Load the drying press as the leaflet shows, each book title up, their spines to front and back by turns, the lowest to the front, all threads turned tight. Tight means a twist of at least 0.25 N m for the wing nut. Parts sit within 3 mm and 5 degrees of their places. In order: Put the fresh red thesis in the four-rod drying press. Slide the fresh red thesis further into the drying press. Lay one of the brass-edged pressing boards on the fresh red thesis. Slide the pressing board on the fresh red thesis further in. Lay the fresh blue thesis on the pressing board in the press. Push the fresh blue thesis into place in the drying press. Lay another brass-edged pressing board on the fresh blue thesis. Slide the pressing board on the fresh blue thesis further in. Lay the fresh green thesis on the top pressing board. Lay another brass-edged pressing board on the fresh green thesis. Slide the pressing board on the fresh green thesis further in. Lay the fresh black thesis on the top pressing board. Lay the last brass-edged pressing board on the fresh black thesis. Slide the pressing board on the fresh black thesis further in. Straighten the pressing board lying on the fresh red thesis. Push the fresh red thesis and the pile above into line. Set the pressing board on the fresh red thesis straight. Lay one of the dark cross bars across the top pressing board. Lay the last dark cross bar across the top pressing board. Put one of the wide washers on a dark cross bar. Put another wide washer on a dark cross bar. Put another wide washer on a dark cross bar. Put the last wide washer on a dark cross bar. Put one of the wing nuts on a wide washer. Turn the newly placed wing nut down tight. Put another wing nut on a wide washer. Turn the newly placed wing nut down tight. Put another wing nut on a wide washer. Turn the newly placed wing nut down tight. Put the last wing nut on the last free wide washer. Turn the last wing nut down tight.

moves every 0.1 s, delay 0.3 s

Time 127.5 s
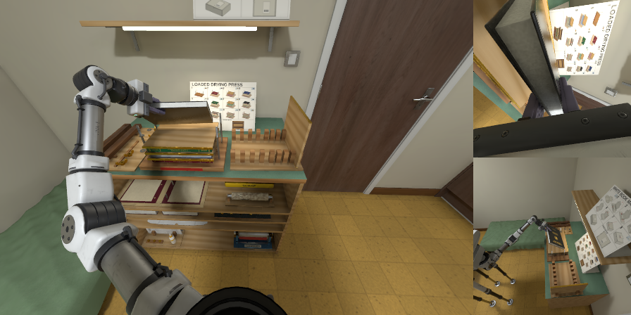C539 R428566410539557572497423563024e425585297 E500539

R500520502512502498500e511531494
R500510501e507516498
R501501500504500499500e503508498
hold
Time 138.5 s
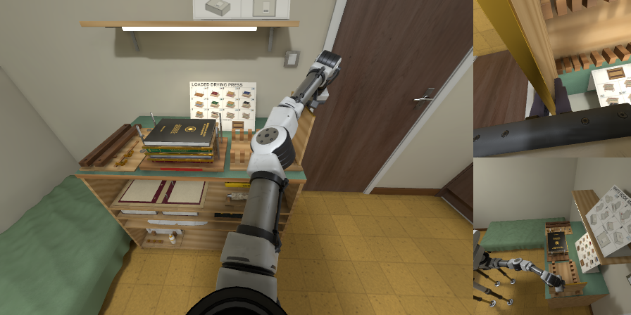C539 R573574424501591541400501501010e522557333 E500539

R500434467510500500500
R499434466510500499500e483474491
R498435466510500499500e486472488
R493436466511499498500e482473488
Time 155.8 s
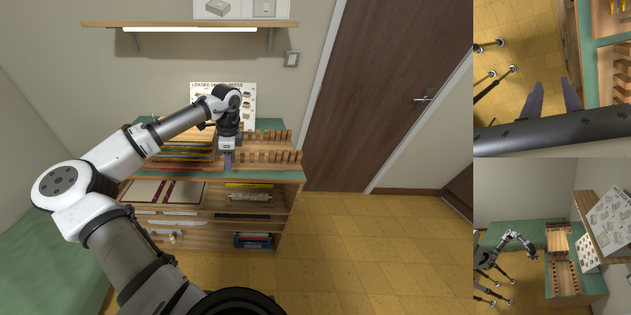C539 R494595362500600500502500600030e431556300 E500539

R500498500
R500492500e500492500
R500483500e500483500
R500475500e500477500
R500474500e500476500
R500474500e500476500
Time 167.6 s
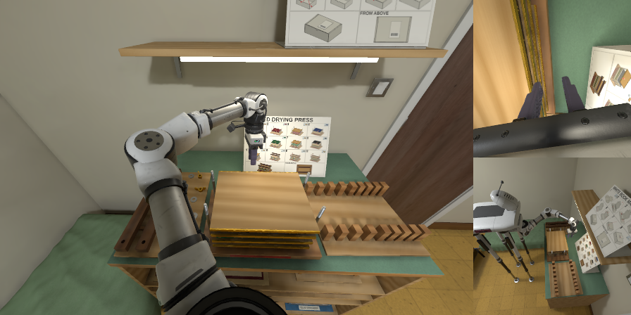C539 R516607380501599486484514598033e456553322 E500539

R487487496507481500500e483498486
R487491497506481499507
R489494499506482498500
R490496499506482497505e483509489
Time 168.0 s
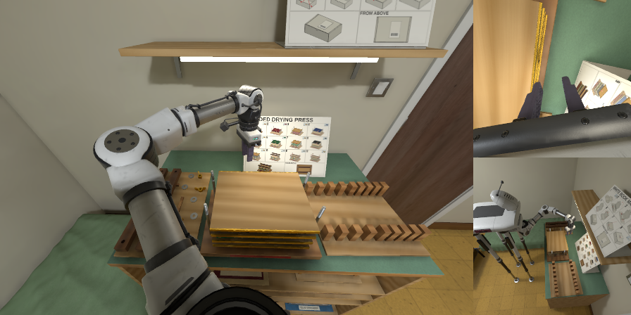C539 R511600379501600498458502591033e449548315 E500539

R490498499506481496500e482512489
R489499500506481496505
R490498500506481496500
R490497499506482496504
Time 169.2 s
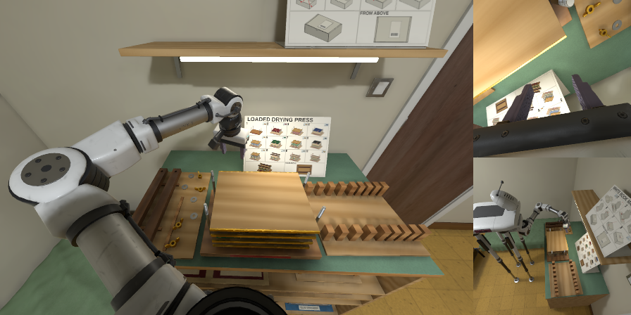C539 R497596377505596527406496533064e432548298 E500539

R492498499505486497500e495496490
R494499500503490498500
R497500500501495499500
hold
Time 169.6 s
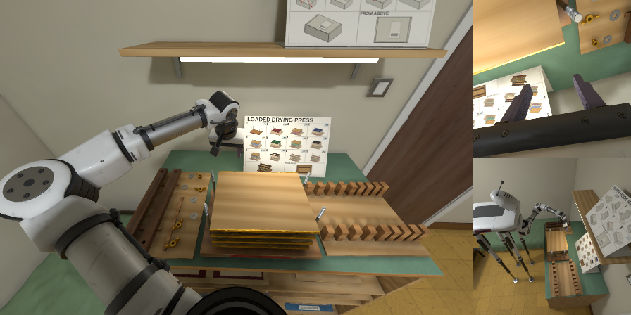C539 R493595377502593536400499508068e428551294 E500539

hold
B499499500
B494498500
B485495499
R500499499 B474491498
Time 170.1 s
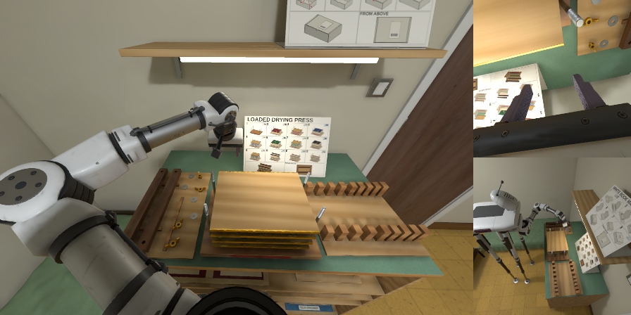C539 R492595377501593537400500502068e427550292 E500539

B463486498
B454482498
B446479497
B440478496
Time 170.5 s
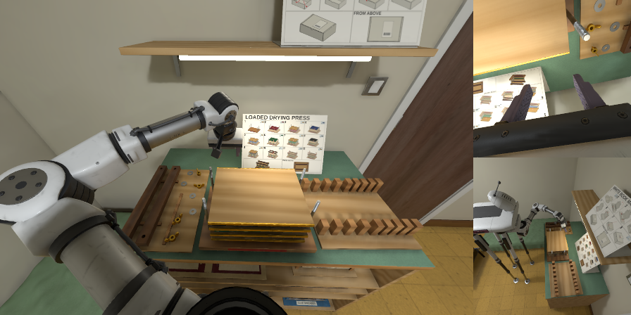C539 R492595377501593537400500502068e427550294 E500539

B436477496
B434476496
B434475496
B435476496
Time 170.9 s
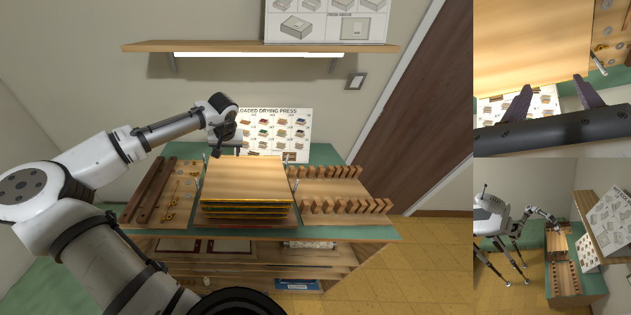C539 R492595377501593537400500502068e426550295 E500539

B439477497
B444479497
B452482497
B461485497
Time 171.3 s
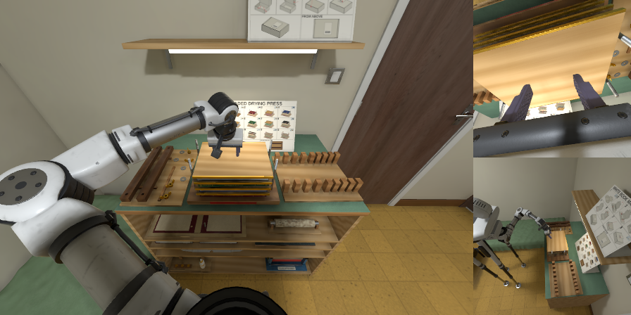C539 R492595377501593537400500502068e426550295 E500539

B471489498
B481493499
hold
hold
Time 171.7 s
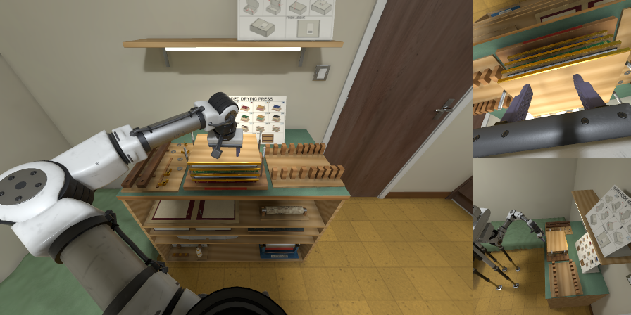C539 R492595377501593537400500502068e426550294 E500539

hold
hold
hold
hold
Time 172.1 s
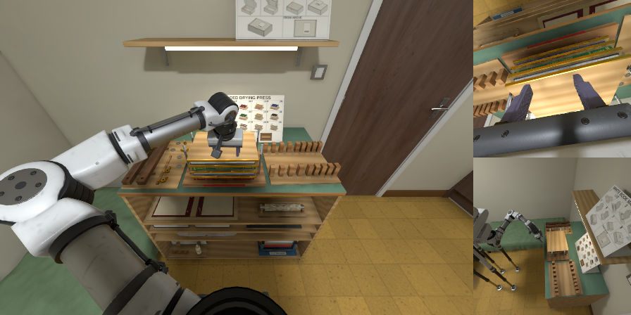C539 R492595377501593537400500502068e427550292 E500539

hold
hold
hold
R498510501505500500500
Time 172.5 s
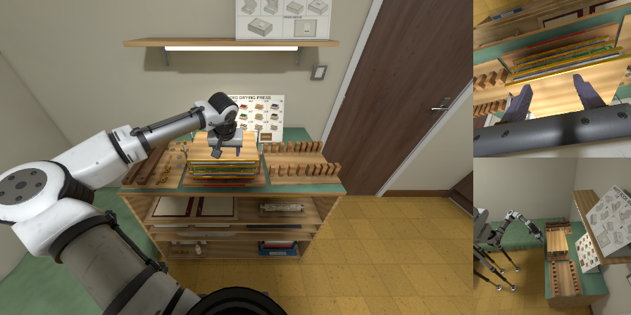C539 R492595377501593537400500502068e427550292 E500539

R496521502510499500500
R493534502515499500500
R491541503520499500500e481526478
R490547503523499500500
R491548502524500500500
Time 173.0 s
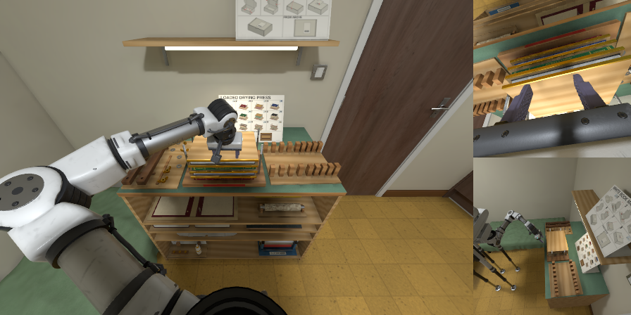C539 R491599377500590543400500501068e425553290 E500539

R494546503522500499500
R496543505520500499500
R498540506518500500500e497559487
R498537506516500501500e501555487
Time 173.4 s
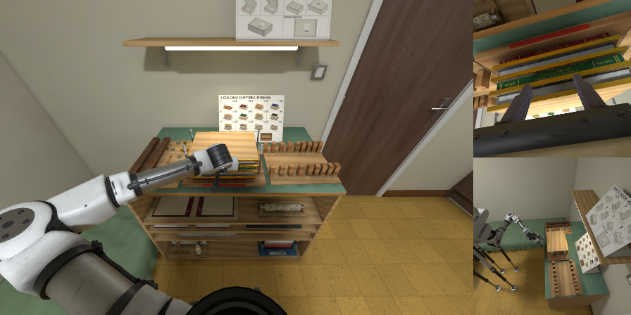C539 R487617379499574568400499500068e418567282 E500539

R500529506513500501500e502544489
R499521505509500500500e504535491
R499511503505500500500e503520494
Re502508498
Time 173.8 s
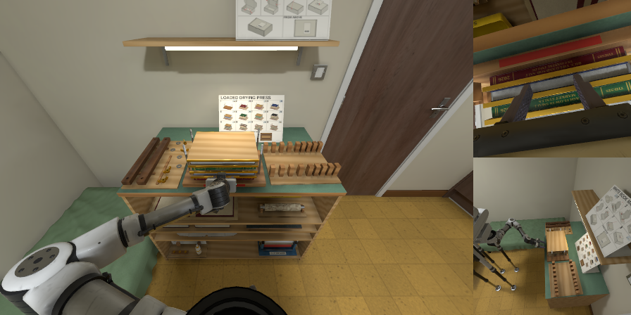C539 R486634381500554584400500500068e416591276 E500539

hold
hold
R499500506
R499501512
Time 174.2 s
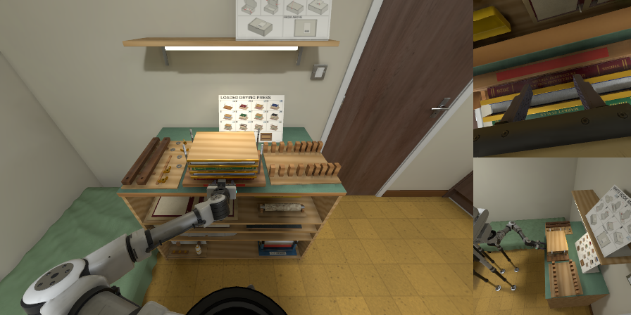C539 R486640382500547588400500499068e417601273 E500539

R499501513
R499500509
R499500506
R500500505
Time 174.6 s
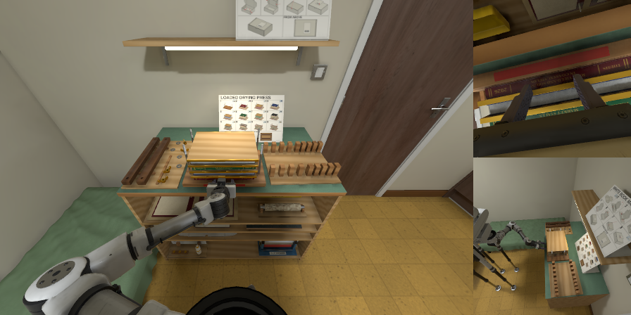C539 R486640384500547588400500500068e417600275 E500539

R500500505
hold
hold
R499500505
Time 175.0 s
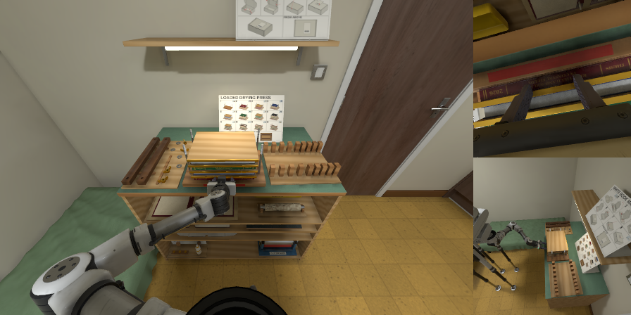C539 R486640387499547588400500499068e418601277 E500539

R499500507
hold
R500500508
R500501509
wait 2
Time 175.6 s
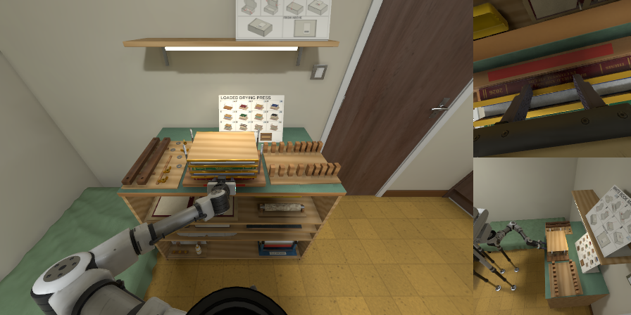C539 R486640387499548588400500499068e418601277 E500539

R499501507
hold
hold
hold
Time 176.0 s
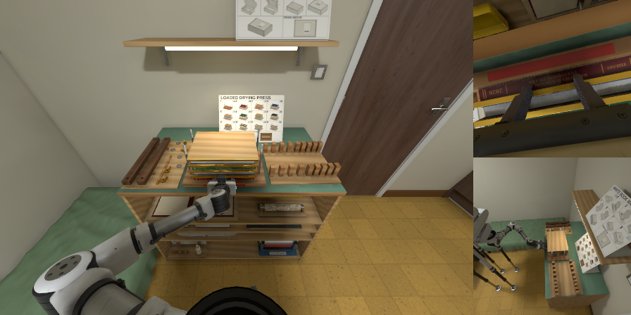C539 R486640388500548588400500499068e418601277 E500539

R499501507
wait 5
R499500508
hold
hold
R499501501e500498500
R499501494e498498495
R500498487
R500491483
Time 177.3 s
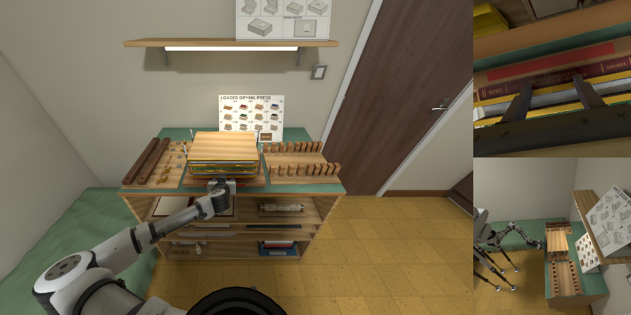C539 R486640388500548588400500499068e418601278 E500539

R500486486
R501486490
R501491494
hold
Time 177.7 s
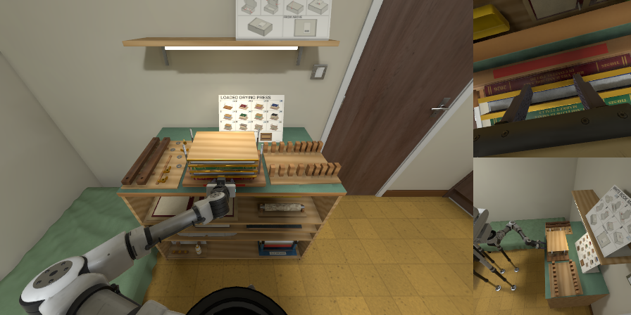C539 R485638382500547588400500499068e417599274 E500539

hold
hold
R494492495
R487483490499500500500e493481485
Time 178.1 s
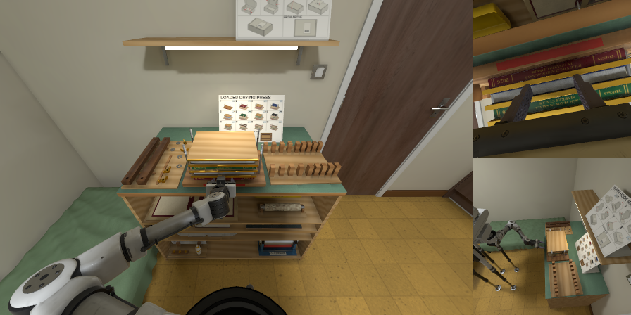C539 R486635380500547588400500500068e416597272 E500539

R476473485496499500500e488458477
R467470483491500500500e490440473
R458471485484500500500
R454473488479500500496
R453474491476499500500e512415483
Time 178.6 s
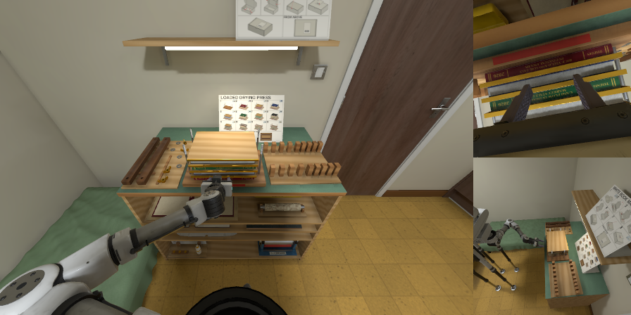C539 R481629377499549587400500499068e413589267 E500539

R454474491476499500500e511448487
R454474490476499499497e505481492
R451473488474500499500e503490499
R449471487472500499500e503493510
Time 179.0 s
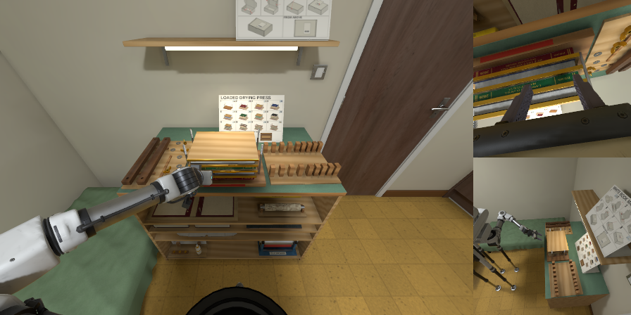C539 R463618372499570572400499499064e414557257 E500539

R448469487471500499500e504495521
R449470487472499499496e506494528
R452472487474499500500e507496532
R460476488478500500500e507498531
